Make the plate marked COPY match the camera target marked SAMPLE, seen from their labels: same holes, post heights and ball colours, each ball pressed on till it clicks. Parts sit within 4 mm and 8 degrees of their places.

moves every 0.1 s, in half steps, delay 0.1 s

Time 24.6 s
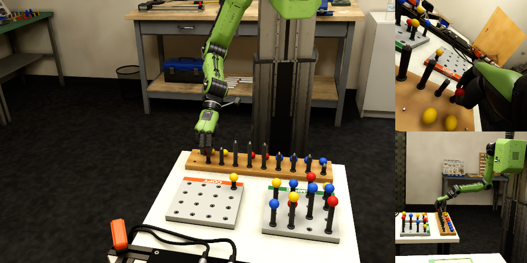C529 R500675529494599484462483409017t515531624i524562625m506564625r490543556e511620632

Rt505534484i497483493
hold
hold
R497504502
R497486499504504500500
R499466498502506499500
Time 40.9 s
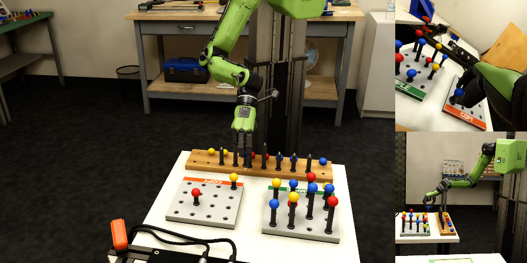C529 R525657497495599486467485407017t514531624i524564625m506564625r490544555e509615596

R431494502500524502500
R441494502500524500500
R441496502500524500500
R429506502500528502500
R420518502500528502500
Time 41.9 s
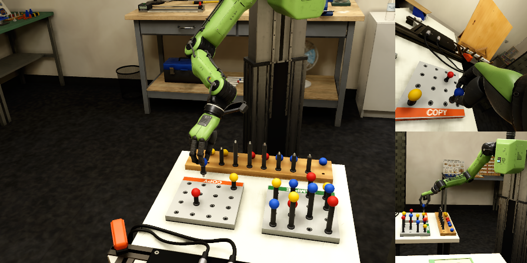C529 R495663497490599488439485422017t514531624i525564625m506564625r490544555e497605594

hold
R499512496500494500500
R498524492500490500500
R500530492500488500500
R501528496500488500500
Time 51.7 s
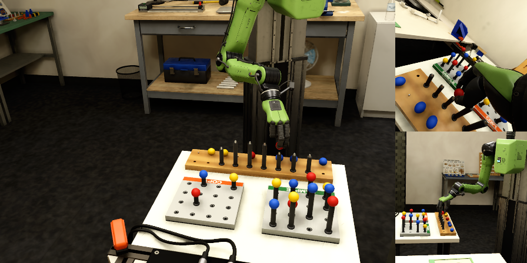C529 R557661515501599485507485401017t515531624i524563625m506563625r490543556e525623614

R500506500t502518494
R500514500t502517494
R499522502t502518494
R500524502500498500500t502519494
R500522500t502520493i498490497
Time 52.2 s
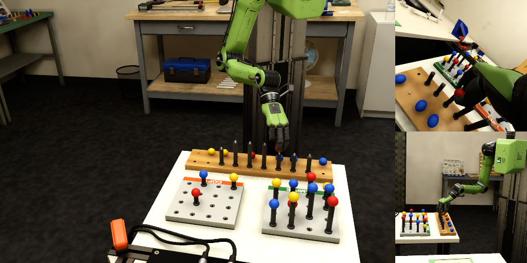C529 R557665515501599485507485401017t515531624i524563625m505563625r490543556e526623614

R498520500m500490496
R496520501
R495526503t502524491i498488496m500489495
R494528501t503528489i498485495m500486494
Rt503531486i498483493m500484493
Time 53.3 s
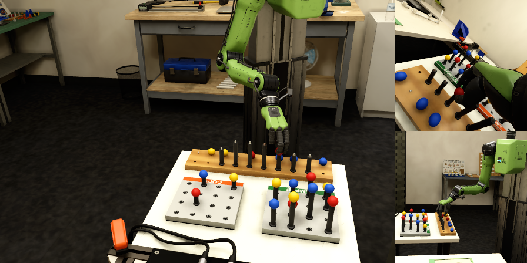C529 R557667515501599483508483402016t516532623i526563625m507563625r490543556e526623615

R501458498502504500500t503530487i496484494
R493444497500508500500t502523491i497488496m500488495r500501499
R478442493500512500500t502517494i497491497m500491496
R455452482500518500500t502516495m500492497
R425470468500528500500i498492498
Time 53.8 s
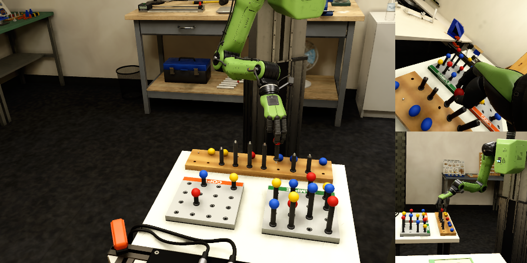C529 R554655514500599484501484401017t516531624i524563625m506563625r490544555e522622612

R406484460500534500500t502518494i499491497r500499500
R397492456500536502500t502520493m499491496
R406496460500534502500t502524491i498488496m499488495
R427498470500528500500
R441496475500524500500t503529488i497486495m500486494
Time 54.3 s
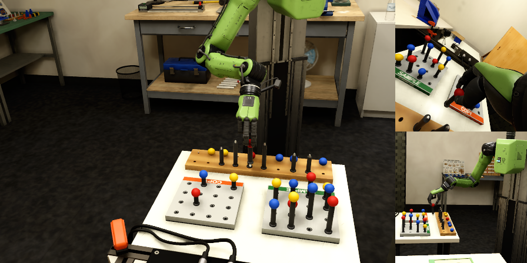C529 R531652504496599485472485405017t515531624i524563625m505563625r490543555e506614601

R445496478500522502500t502524491i498488496m500489495
R436498474500524502500
R418502468500532500500
R418510468500530500500t502523492
R439518475500518500500t502524491
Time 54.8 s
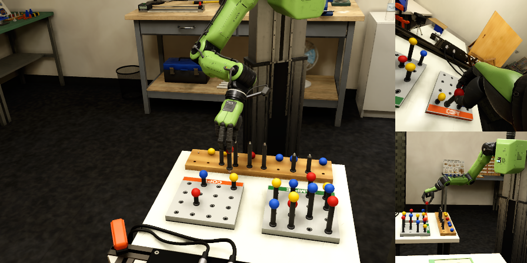C529 R513653497492599487449485415017t515531624i524563625m506563625r490543555e501609594

R466516487500508500500t503527489i498487495m500487494
R485506495t503525490i498488496m500488495
Rt502521493i498490497m500490496
hold
hold
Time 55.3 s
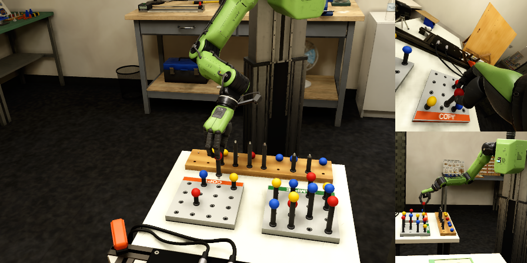C529 R507656494491599487444485418017t515531624i524563625m506563625r490543555e501608591

hold
Rt502520493
R500506498500498500500i498491497
R497518497500494500500t502519493
R497528497500492500500
R500530498500490500500
R500528500500490500500t502521493i499490497
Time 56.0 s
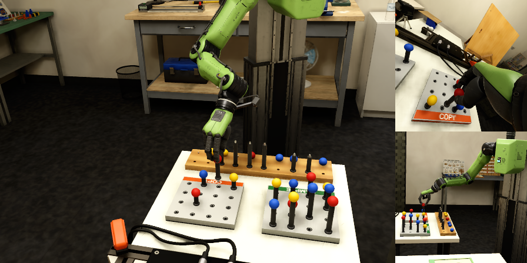C529 R506659493492599487447484416017t515531624i524563625m506563625r490543555e501608592

R500526500500492500500t502522492i499489497
R500524502500492500500
R502522501500492500500
R503516503500494500500
R502508501
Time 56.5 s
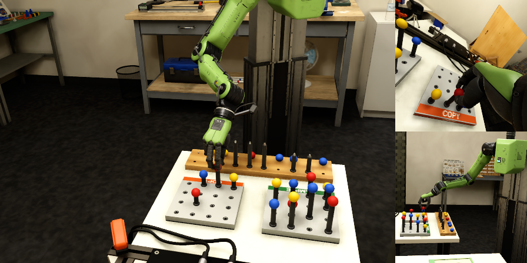C529 R506666494492599486454484412017t515531624i525563626m506563625r490543555e503610593

hold
Rt502524491i497489496m500488495
Rt503527489i497487495m500487494
Rt501514496i499494498m500493497
Rt500499500i501500500m499500500
Rt500498500i501502500m500501500
Rt500497500i500503500m500503500
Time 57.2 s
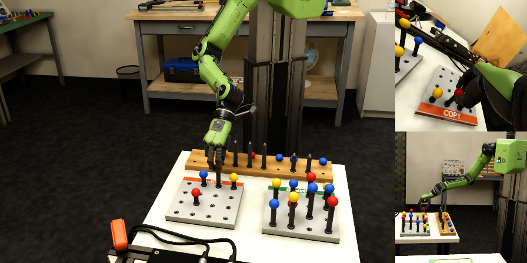C529 R507666494493599486455484412018t515531624i525564625m506564625r490543555e503610593

Rt500497500i500504500m500504500
Rt500494500i499506500m500506500r500499503
Rm500505500r500499505
Rm500503500r500499505
Rr500499505
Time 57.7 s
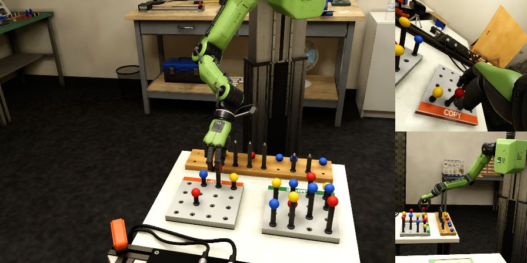C529 R507667494493599486455485412031t515524624i524570625m506570625r490542558e503610593

Rr500499505
R500492500500502500500r500499505
R500476500500506500500i499499500
R507462504500508500500
R519452512500508500500
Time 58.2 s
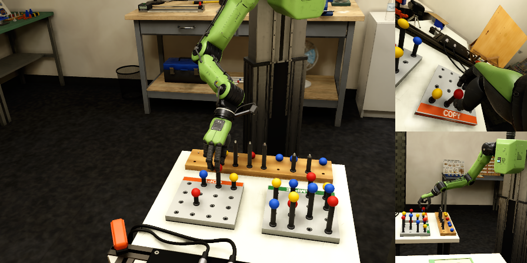C529 R507665494492599486454484413033t515523624i524571625m506571625r490541565e502610593

R538456524500498500500
R563468539500484500500
R580482553500472500500
R589494557500464500500
R592500559500462500500
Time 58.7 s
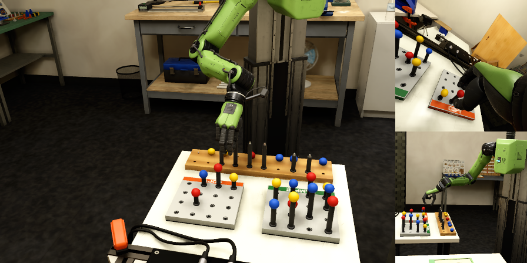C529 R519655501494599486461484409032t515523624i523570625m506571625r490541566e500609599

R594502560500462500500
R594502560500464500500
R594502560500466500500
R594502560500468500500
R591502557500470498500
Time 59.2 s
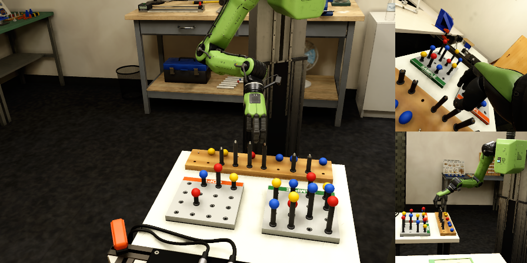C529 R542655517498599485493485401032t515523624i523570625m506571625r490541566e508615613

R580502551500476498500
R561502539500482500500
R539502526500488500500
R519502512
hold
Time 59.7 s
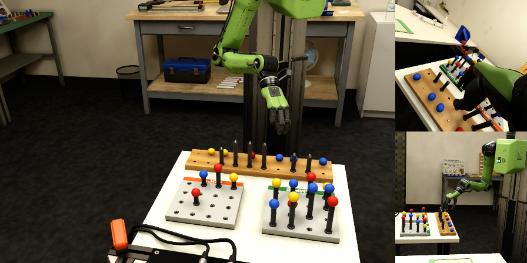C529 R560655528502599484513484402032t515523624i523570625m506571625r490541566e522620624

hold
hold
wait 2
R502500501
hold
hold
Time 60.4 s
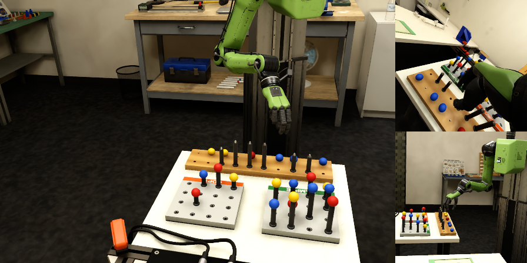C529 R561655528502599484513484402032t515523624i523570625m506571625r490541566e524621625

R500500500
hold
R500504500
R500520500
R500542500500498500500
R500564502500496500500
R500578502500496500500
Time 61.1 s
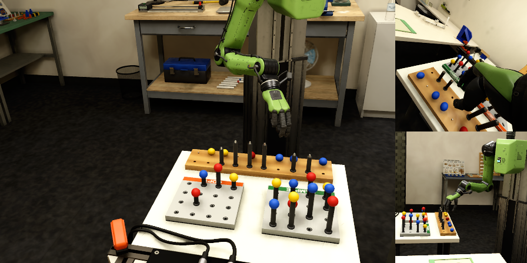C529 R561659528502599485514484402032t515523624i523570625m506571625r490541566e524621626

R500582500500496500500
R500578500
R500562500500498500500
R500542500
R500520500
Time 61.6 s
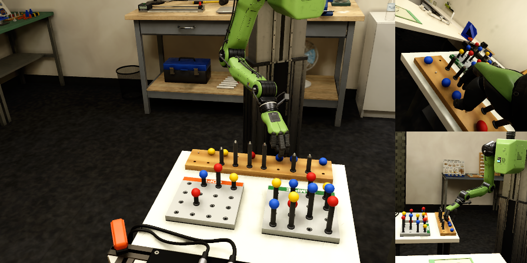C529 R561679528503599485517485403032t515523624i523570625m506571625r490541566e529622627

R500506500
hold
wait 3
R500498498
hold
hold
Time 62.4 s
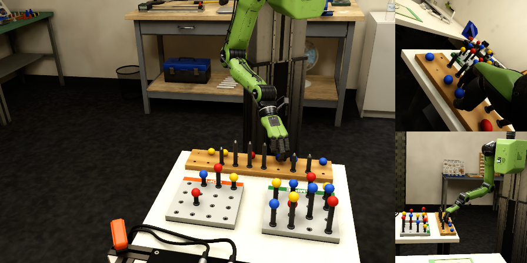C529 R561682528503599485517484403032t515523624i523570625m506571625r490541566e530622627

hold
Rt500507500i500495500m500492500
Rt500510500m500490500
Ri500495500m500496500
Rt499500500i500495500m500498500
Rt500499500i500497500
Rt501513496i499494498m500491497r500500499
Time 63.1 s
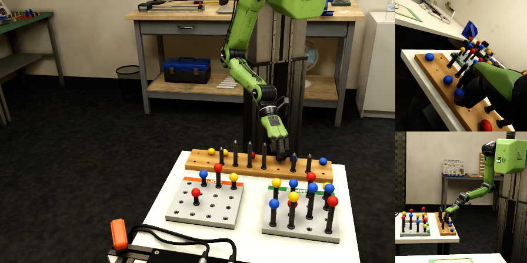C529 R561682528503599485517484403021t515529625i523565626m506566626r490541566e530623627

Rt503528490i499489496m500487494r500500497
hold
R500494500i499489496m499487494r500500497
R500480500m499487495r500500497
R501462498
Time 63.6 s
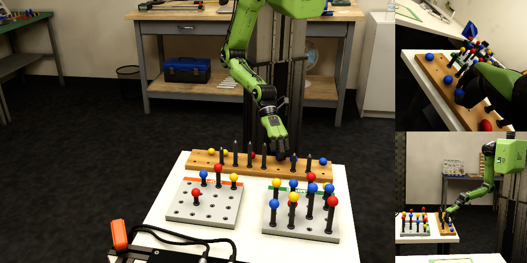C529 R561681528503599485517485403017t515531624i524563625m506563625r490541563e530622627

R503446495500502500500r500500497
R507438484
R515436470500504500500t503524491r500501497
R524444453
R531460441
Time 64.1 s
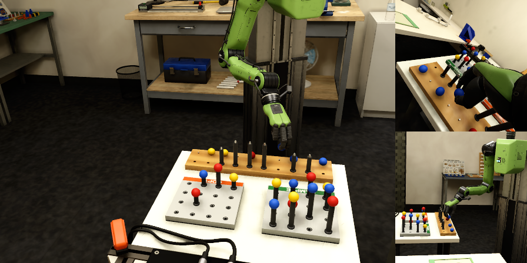C529 R562668525502599484515484402017t515531624i524563625m506563625r490541558e529623624

R529476442t503523492i498490497m500488495r500501498
R523488451
R515494470r500501499
R507498486t502522492
Rm499489495
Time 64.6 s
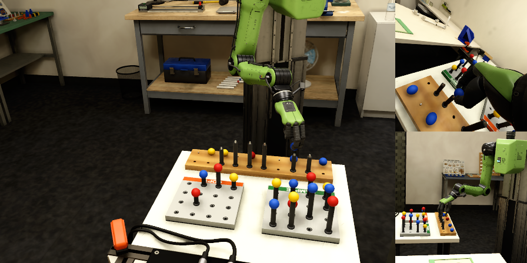C529 R569661512502599485515485402017t516531624i524563625m506563625r490543556e537626611

hold
hold
R498508500
R499518502
R500524502500498500500
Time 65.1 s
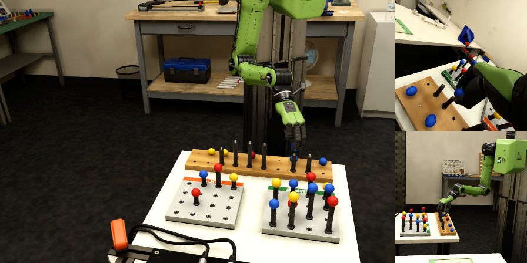C529 R569662512502599485515484402017t516531624i524563625m506563625r490543556e537626611

R500524502
R498522500
R498520500
R497522503t502523492i498489496m500488495
R495526503t503527489i498486495m500486494
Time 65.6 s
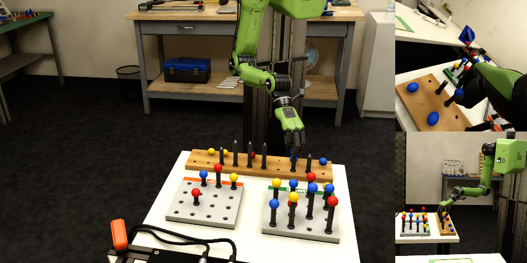C529 R569667512503599484515483403017t516531624i524563625m506563625r490543556e538626612

R494526501t503531486i497484494m500484493
Rt503534484i497483494m499482492
hold
R495524503
R495522503
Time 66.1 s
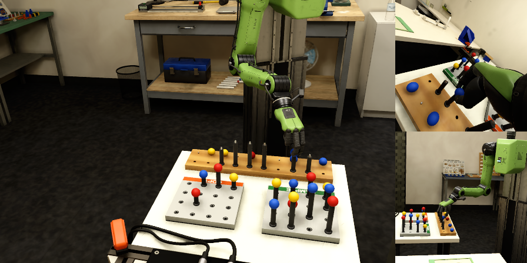C529 R569667512503598483515482403016t516532623i523564625m505563625r490543556e538626612

R497506503
R500488500
R500468498502502501500t504532486i498483494m501483492
R498450499500504500500t503528488i498485495m501485493
R484454493500508500500t502521493i499489497m501489496r500501499
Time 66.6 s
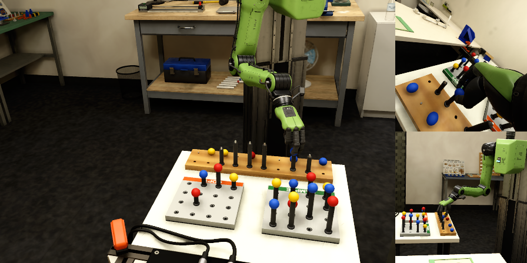C529 R569664511502599484515484402016t515532623i523564625m505563625r490543556e537626612

R467466481500512500500t502520493i499490497
R444478464500518500500t502519493i499491497
R425488452500524500500t502519494m500490496
R416496448502528501500t502518494i498492498r500500501
R412496449500530502500t502519493i498491497m500489495
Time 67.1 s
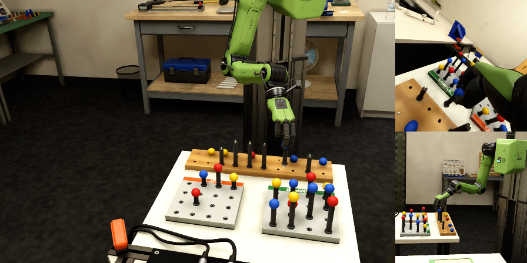C529 R558656505501599484502484401017t516531624i524564625m506564626r490544555e528624604

R411496447500530500500t502523492i498490497m499488495
R411498447498530500500t502525490i498488496m499487494
R410496447498530500500t503530488i498486495m499484493
R410496447500530502500t504531486i498485494m500483492
R412496449500528502500t504532486i497484494
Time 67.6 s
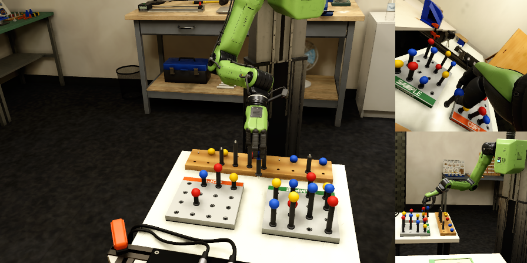C529 R535656491497599485475485404017t516532624i524563625m506563625r490544556e516618592

R419496451500526502500i497485495
R434496462498520500500t503530487
R453496474498514500500
R474498488500508500500t503528488i498486495m499485493
Rt503526490i498487496
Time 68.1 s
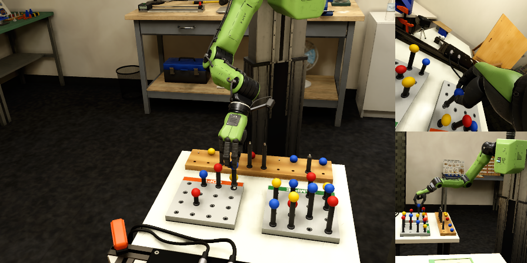C529 R517656480493599486456484412016t516532624i524563625m507563625r490544556e512613581

R498498500i498488496m499486494
Rt503525490
R498498500t503524491
R498500500i498489496m499487494
R497512497500498500500
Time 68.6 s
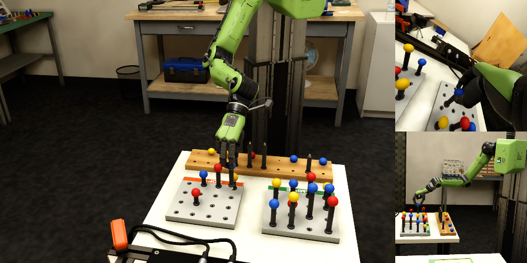C529 R515655480493599486454485412017t516532624i524563625m506563625r490544556e512612581

R497524495500496500500
R499528496500494500500t502521492i498490497m500488495
R500528498500494500500t502519494i498491498m500490496
R500528500500494500500m500489496
R500524502t502520493i499490497
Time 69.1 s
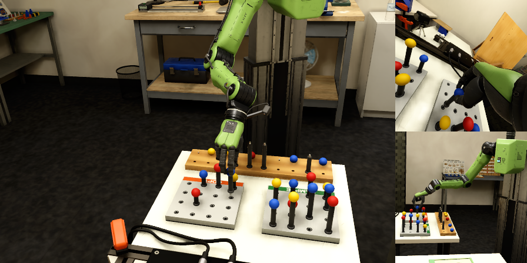C529 R515661479493599486458485411017t517532624i524564625m505563625r490544556e513613581

R503522503500496500500t501519493
R501526506500496500500
R499526506t501523492i498488496m500487495
Rt502528488i497485495m500485493
Rt502532485i497482493m500482492
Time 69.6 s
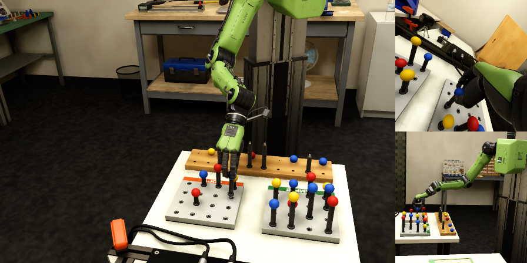C529 R516663479494598484461483409017t517532624i524564625m505563625r490544556e514614581

R493524504504500501500t502533485
R496518501t502534484i497482493
R502500500500500500500t502531487i497484495m499483493
R501500504t502529488i497485495m499484493
Ri497486495
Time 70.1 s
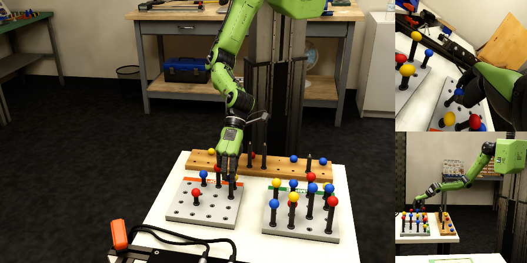C529 R515666479494599485461484409016t517532624i525563625m506563625r490544556e515614581

Rt501521493i497490497m500489495r500500499
Rt501516495i498492498m500491496
Rt501512496i499494498m500493497
Rt500505499i500498499m500498499r500500501
Rt500500499i500501500m500501500r500500501
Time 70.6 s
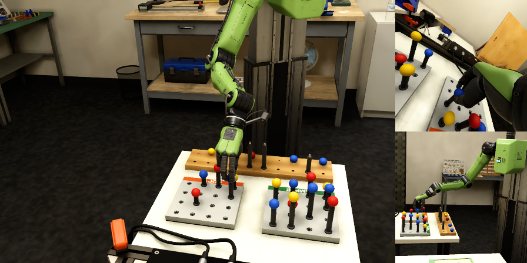C529 R515666479494599485461484409017t517531624i524564625m505563625r490544555e514614582

Rt500499500i500502500m500502500
Rt500498500i500503500m500503500
Rt500497500i500504500m500504500
Rt499493500i500506500m500507500r500498504
Rt499495500i500504500m501505500r500497506
Ri500501500r500497507
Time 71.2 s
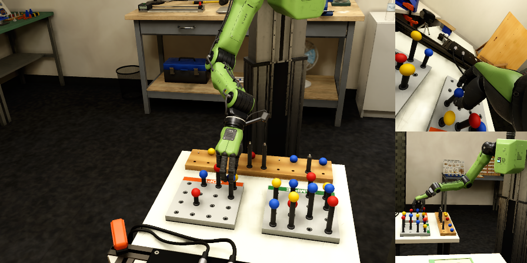C529 R515667479494599486461484409030t516525624i524570625m505570625r490542558e515614582

Rt499499500m501500500r500499505
R502498500r500500504
R502484500500502500500i499500500r500500503
R502470501500504500500
R515466511500502500500
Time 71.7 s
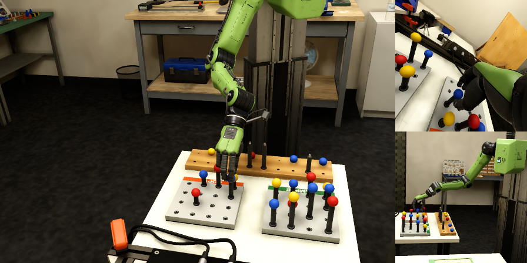C529 R515664479494599485460484410032t515523624i524570625m506571625r490540566e514614582

R533472525500496500500
R553480543500486500500
R571488557500478500500
R581496565500474500500
R583500565500472500500
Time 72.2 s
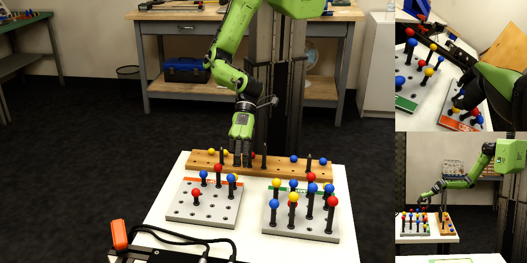C529 R527659489495599485470484406032t515523624i523570625m506571625r490540566e513615589

R583502565502472500500
R585502566502472500500
R585502566500470500500
R586502568500470500500
R585502566500472500500
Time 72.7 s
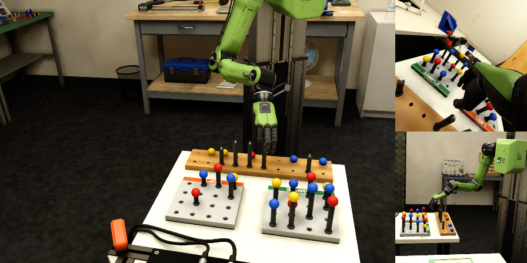C529 R549658506499599484496484401032t515523624i523570625m506571625r490540566e518620604

R585502566501474498500
R583506565501476498500
R575510558500478500500
R558516544500482500500
R538522530500488500500
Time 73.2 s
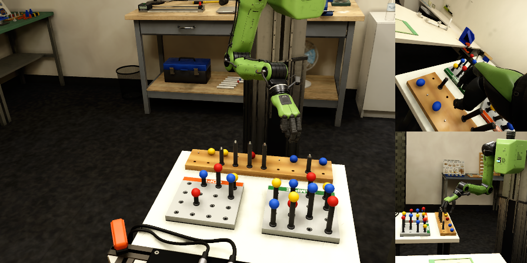C529 R569660522502599485518484403032t515523624i523570625m506571625r490540566e534625620

R520516514
hold
hold
hold
R502522501
R504548501
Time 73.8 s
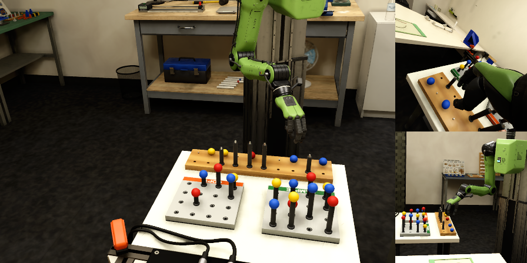C529 R572662525503599485522484404032t515523624i523570625m506571625r490540566e539625624

R502570501500498500500
R502576500
R502566500
R500548500
R500524500500500500500
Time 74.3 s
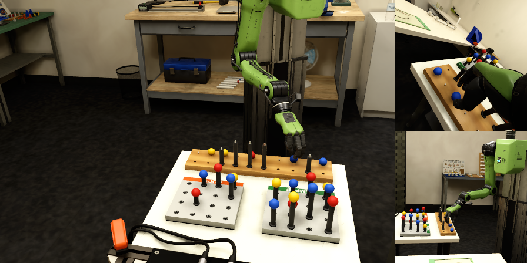C529 R573679525504599485523484404032t515523624i523570625m506571625r490540566e541625624

hold
R500500500
hold
Rt500504500i500496500m500495500
Rt500510500i500490500
Ri500495500m500495500
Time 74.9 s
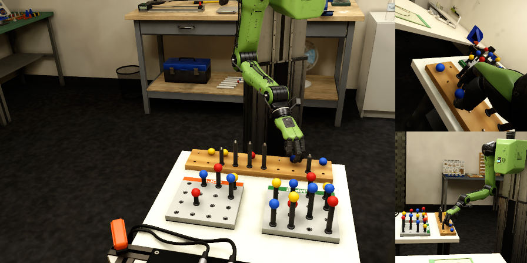C529 R573682525504599485523484404029t515525624i523568625m506568626r490540566e541625624

Rt500504500i500495500m500494500
Rt500499500i500499500m500499500
Rt501513496i499491498m500493497r500500499
Rt503527490i498486495m499488494r500500497
hold
R500498500t503527489i498487495m499487494r500500497
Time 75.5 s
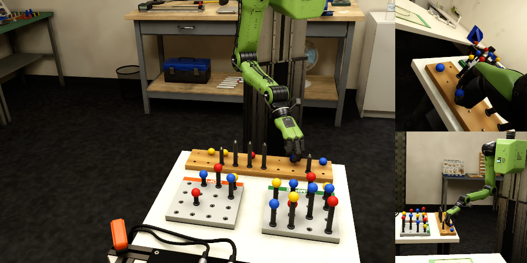C529 R573682525504599485523484404017t515531624i523562625m506564625r490540564e541625624

R500486500t503527489i498487495r500500497
R500472500t502527489i498486495
R501454498t502527489m500486494r500500497
R506442490r500501497
R513436476t502526490
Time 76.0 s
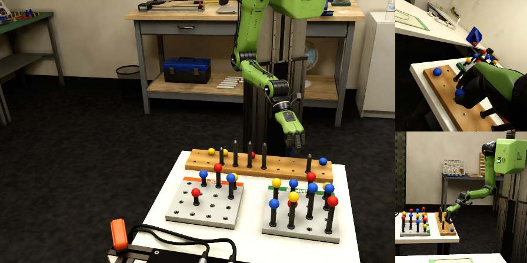C529 R573675525503599485523484404016t515531624i524561625m506564625r490541560e541625624

R520438462i498487496m499487495r500501497
R526450447
R529466438t502524491i498488496r500501498
R526482445500498500500i498489496m500487495
R519492460t502522492i498490496m500488495r500501499
